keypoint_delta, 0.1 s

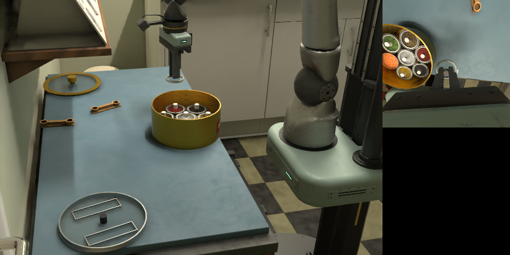R -37 494 1223, 0 100 0, -43 0 90, 11. Base. Camera 1452, 1 48 88, 100 -2 0

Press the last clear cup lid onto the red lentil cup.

R520498450496500511504500491
